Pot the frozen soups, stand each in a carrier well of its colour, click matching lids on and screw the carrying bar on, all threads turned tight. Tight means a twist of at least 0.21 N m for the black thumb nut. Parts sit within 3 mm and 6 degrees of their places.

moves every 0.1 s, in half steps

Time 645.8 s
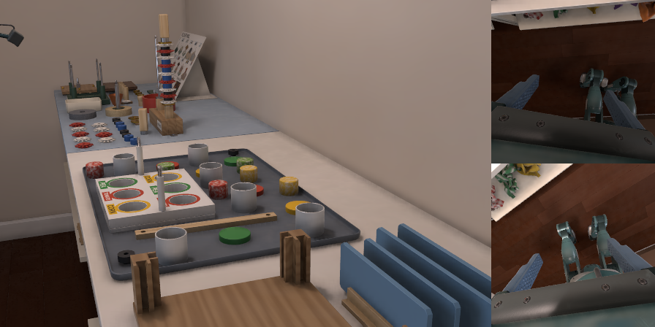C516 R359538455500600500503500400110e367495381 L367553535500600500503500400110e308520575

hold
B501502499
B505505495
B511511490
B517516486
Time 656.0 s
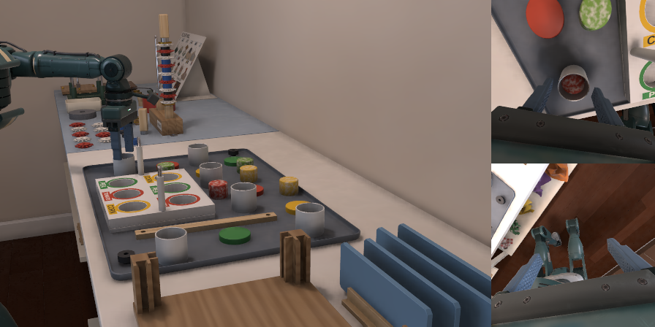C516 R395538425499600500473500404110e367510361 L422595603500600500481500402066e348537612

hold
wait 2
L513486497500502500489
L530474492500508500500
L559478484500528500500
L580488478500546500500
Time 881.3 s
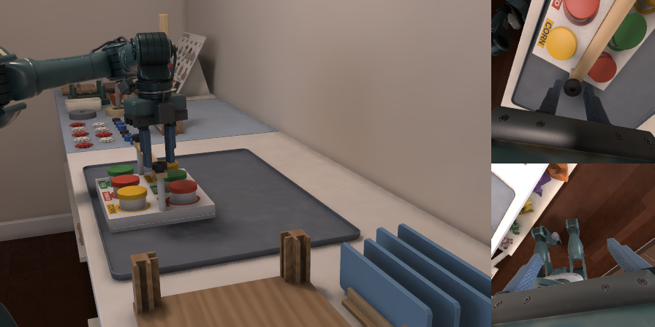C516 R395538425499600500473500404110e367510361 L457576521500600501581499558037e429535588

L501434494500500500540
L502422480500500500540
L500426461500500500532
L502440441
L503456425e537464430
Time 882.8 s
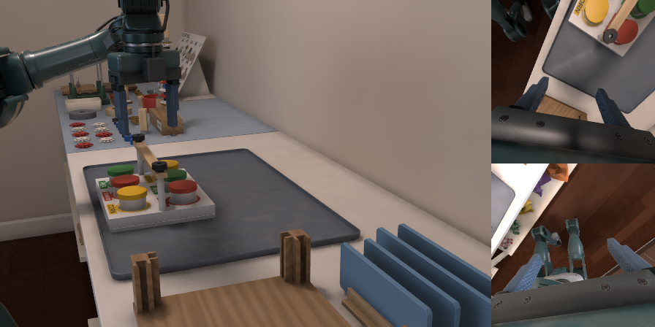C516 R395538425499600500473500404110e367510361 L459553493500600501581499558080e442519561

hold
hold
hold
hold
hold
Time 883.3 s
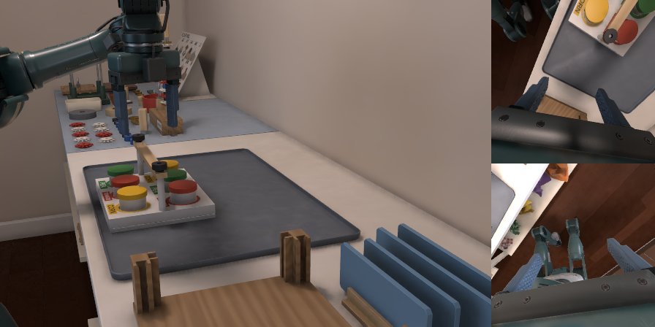C516 R395538425499600500473500404110e367510361 L459553493500600501581499558080e442519562

done
